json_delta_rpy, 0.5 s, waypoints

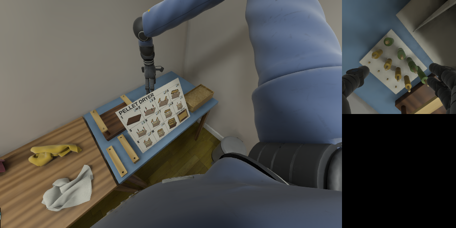R 772 -115 946, -1 2 -100, -92 38 2, 117, tips 0 -70 177, 15 69 178, -15 69 179. Base. Camera 127 -29 1481, 57 -20 -80, -33 -94 0

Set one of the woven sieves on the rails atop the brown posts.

{"arm": {"position": {"x": 25.8, "y": -142.9, "z": -3.2}, "rotation": {"roll": -0.3, "pitch": -0.5, "yaw": 16.7}, "grip": 0.92, "thumb": {"thumb_x": 0.0, "thumb_y": -12.0, "thumb_z": 0.1}, "index": {"index_x": 0.0, "index_y": 13.3, "index_z": -0.5}, "middle": {"middle_x": 0.0, "middle_y": 13.1, "middle_z": -0.5}}, "base": {"forward": -0.1, "left": 0.1, "turn_left": 0.0}}
